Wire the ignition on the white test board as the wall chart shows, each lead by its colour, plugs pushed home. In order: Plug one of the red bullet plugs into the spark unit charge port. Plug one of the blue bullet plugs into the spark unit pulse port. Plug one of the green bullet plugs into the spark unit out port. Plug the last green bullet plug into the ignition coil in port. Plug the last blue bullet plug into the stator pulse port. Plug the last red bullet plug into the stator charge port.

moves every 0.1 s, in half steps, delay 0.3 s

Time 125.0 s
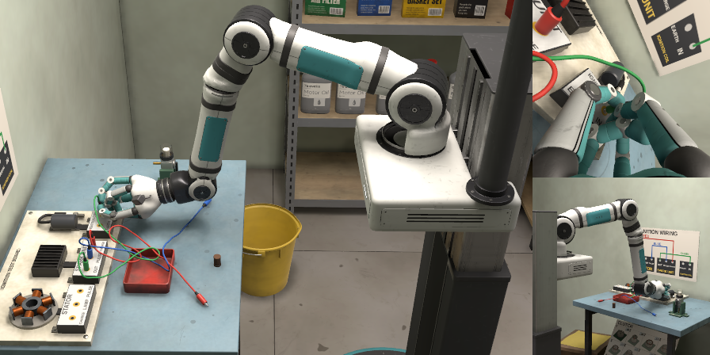C535 R405771604403523491488491599009t500494636i484505615m506513634r493515635l520508590e497659603

R512510504
R514512502
R514516502
R510520504
R508524504
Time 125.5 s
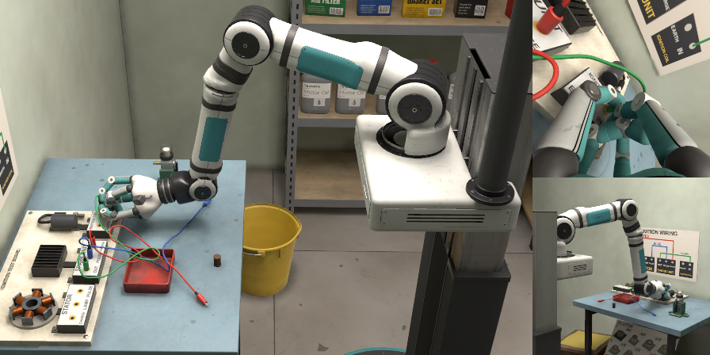C535 R406771604403523491488491599009t500494636i484505615m506513634r493515635l520508590e498659603

R508524504
R510520504
R510524504
hold
R510520502
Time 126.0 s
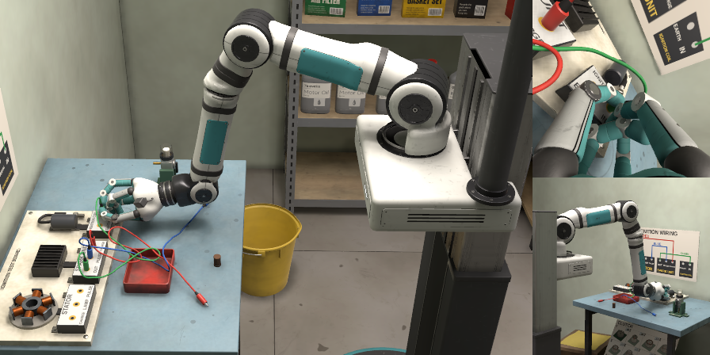C535 R406772604403522491488491599009t500493636i484505615m508512634r494515635l520508590e497661603

R510512502
R510504502
R510498504
R508492504
R508492504
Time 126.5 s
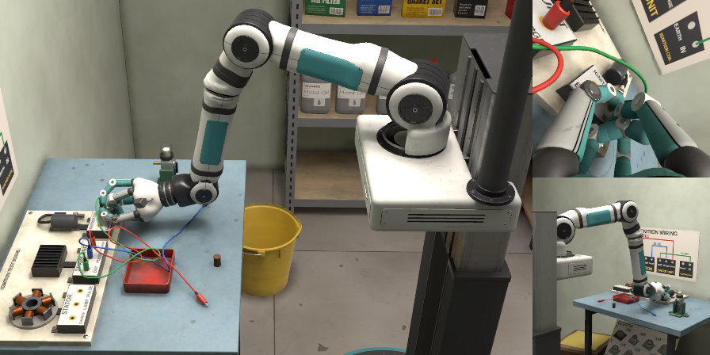C535 R406773604403523491488491599009t500493636i484505615m508512634r495515635l520508590e497660603

hold
hold
Rt500502495i494502489m503503499r497503498
Rt500490502m505504499r495504499
Rt500490502m510508507r490508506
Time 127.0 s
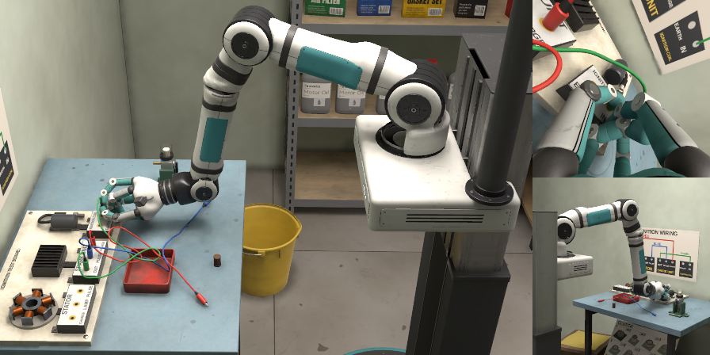C535 R406772604403524491488491599009t500494636i484505615m506513634r493515635l520508590e498659603

Rt500490502m510508506r492506505
Rt500495503m503502504r500498503
Rt500500502m499498502r503495501
Rt500503498m496496501
Rt500504497m497497501r503496501
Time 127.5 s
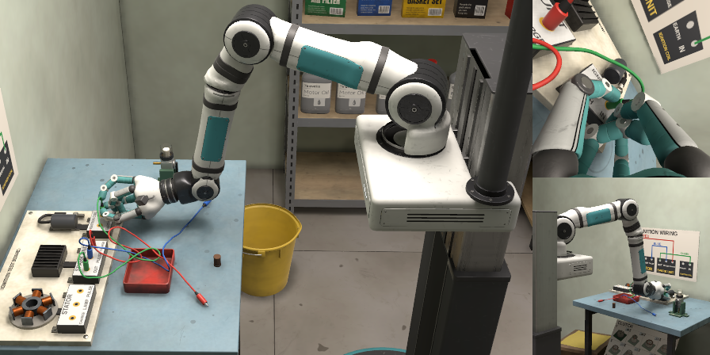C535 R407771605403524491489491599031t500483638i484505614m516521639r485521639l520508590e498658603

Rm498499502r502498502
Rt500501498m500500502r501499502
Rt500501499m501501503r499500503
Rm501502503r499502503
R508498500m501502503r498502503
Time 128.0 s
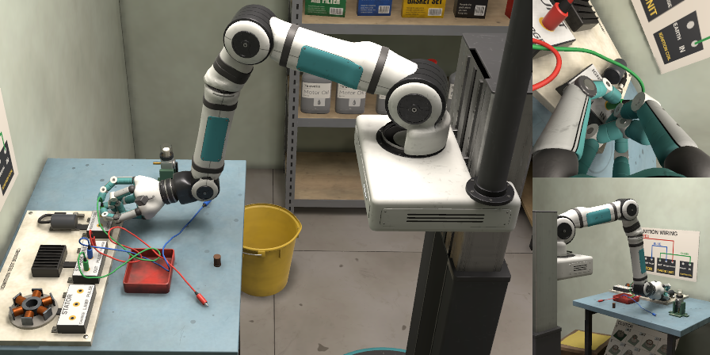C535 R407772604403524491488491599021t500487635i484505614m513518642r489516642l520508590e498658603

R534494504m502502503r498503503
R562488508m502502502
R586472510502500498500
R592456510508500494500t500499501
R564438506524498484500
R530426502538494474500
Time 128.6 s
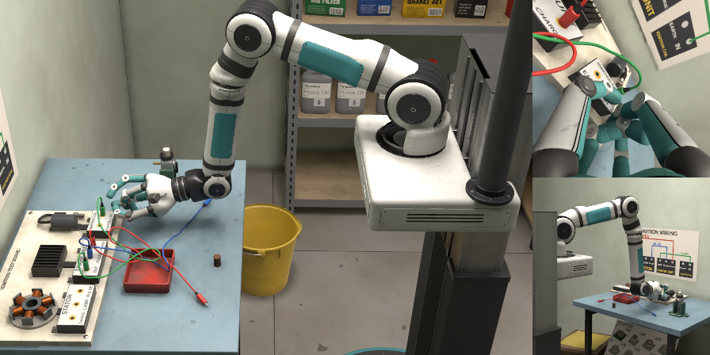C535 R419768606404525491489491599026t500487635i484505614m515521646r486519646l520508590e500652606

R514422502544492468500
R514426506548490466500t500500501
R512448506534492476500
R506478502514496490500
Rt500499501
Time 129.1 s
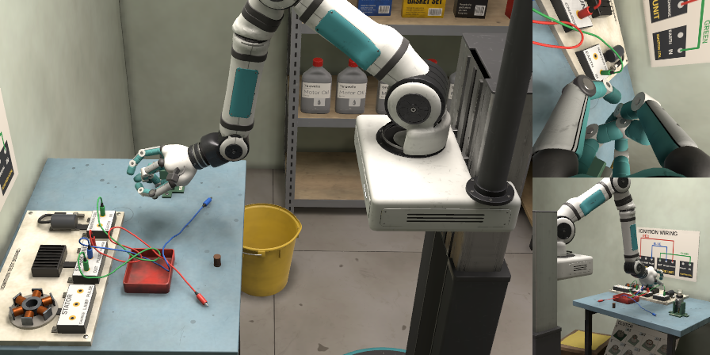C535 R429750607413549499477462589027t500486637i484505614m516521646r486519646l520508590e517622600

Rt500499501
Rt500499502
hold
Rt500499502
R502500502
Rt500499502
Rt500498502
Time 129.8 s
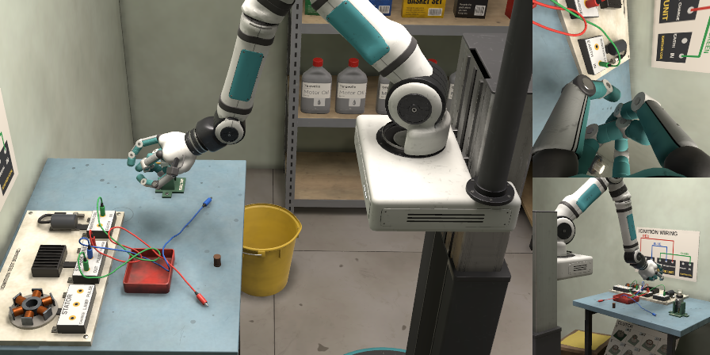C535 R430748608415553501474457587028t500484641i484505614m516521646r486519646l520508590e520619598

R502498502t500498502
Rt500498502
R506492504506500494500t500500495i518495521m496495490r504494486l481493539
R520472512522494478500t500500490i574476539l425474563
R534456520536488464500i619462517m497496492r503496489l375458541
R544458528538484456500t500500495m498497494l387462513
R542470528532484454500i562481482
R532482522520488466500t500502498
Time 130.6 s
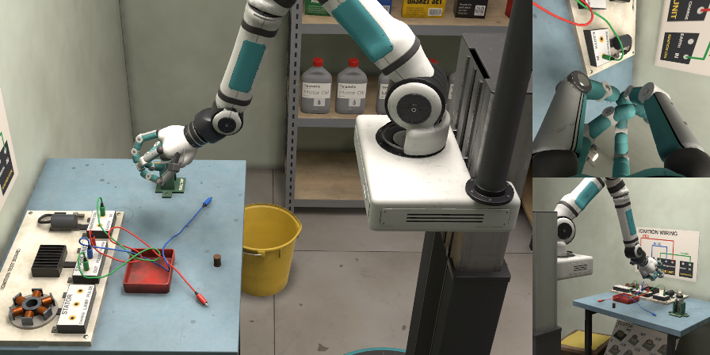C535 R434743610424565506463449578020t500483634i544485654m512516637r490513633l464489651e528611596

R522494514508492476500t500500499i512496491l488496491
R518498516506494480500i507498494l490497492
R518496518508496482500t500499501i505498495
R520496512506494482500i503499497
R520496512504492482500i504499496
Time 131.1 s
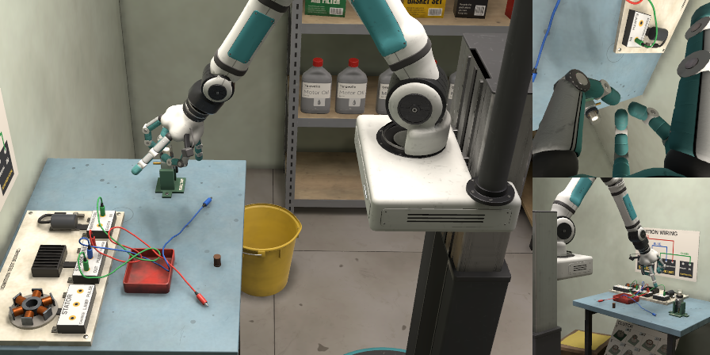C535 R442739615444582511441451564017t500484632i608465634m510514633r490513633l393465634e537605594

R532496524504488468500i503499498
R546498536502482452500
R556502544496480446500i503499497
R564504546490480444500i502499498
R564504546484484450500
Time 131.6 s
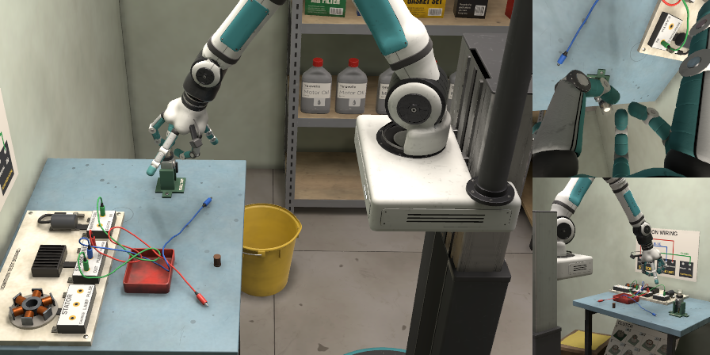C535 R451739621470595511422469555018t500483633i611464631m510514633r490513633l387464629e538604596

R558502542482490462500
R540502528488496478500
hold
R504500502
R502500500502500498500
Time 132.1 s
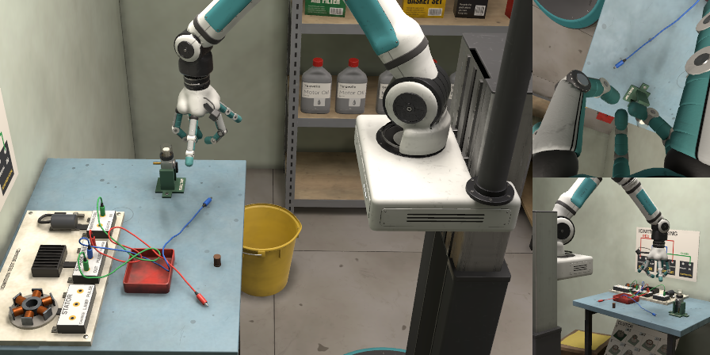C535 R467740631506600496411508545018t500483633i613463629m510514633r490513633l387464629e534609604

hold
hold
Rl496498495
Rl501500501
Rl512504510
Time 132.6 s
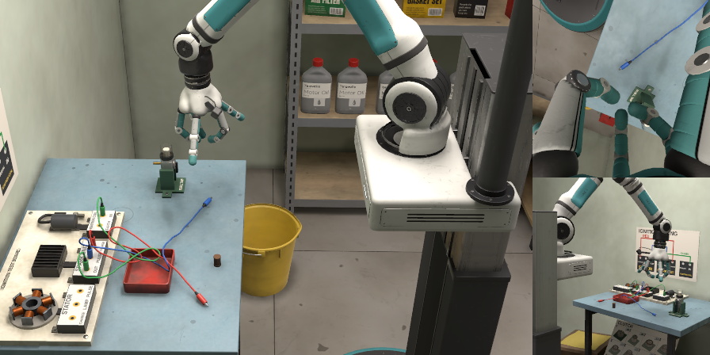C535 R467740631508600496411509545018t500483633i613463629m510514633r490513633l387463629e534609604

Rl511504510
Rl513504510
Rl513504509
Rl514504508
Rl514505508
Rl514505507
Rl514505506
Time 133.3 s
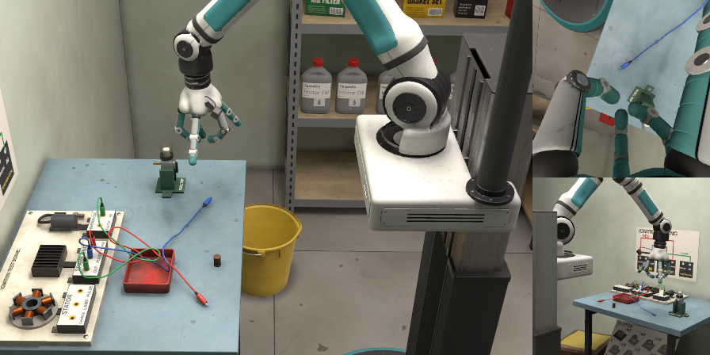C535 R467740631508600496411509545018t500483633i613463629m510514633r490513633l401468641e533609604

Rl515505505
Rl515505505
Ri502500497l515505504
Ri493502506l515505503
Ri488504510l515505502
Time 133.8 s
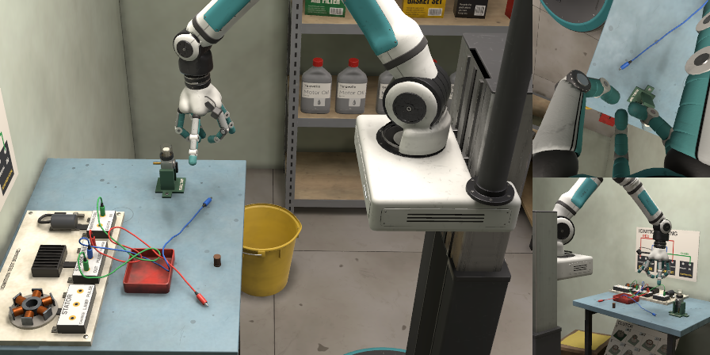C535 R467740631508600496411509545018t500483633i613463629m510514633r490513633l425476652e533609604

Ri488504510l515505501
Ri487504509l515505500
Ri487505508l515505500
Ri486505508l515505499
Ri486505507l515505498
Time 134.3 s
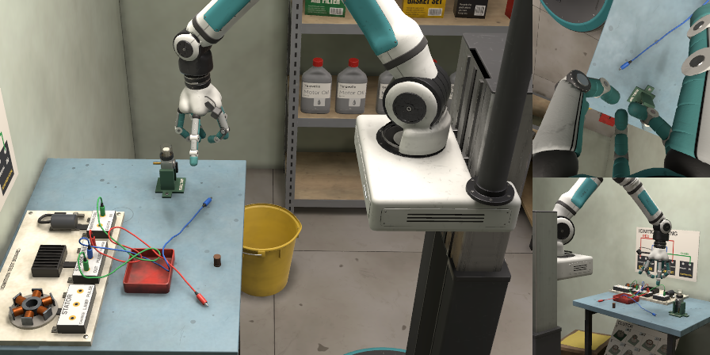C535 R467740631508600496411509545018t500483633i602467638m510514633r490513633l447483656e533609604

Ri486504506l515505497
Ri485505505l515505497
Ri485505505l515505496
Ri485505504l514505495
Ri485505503l514504494
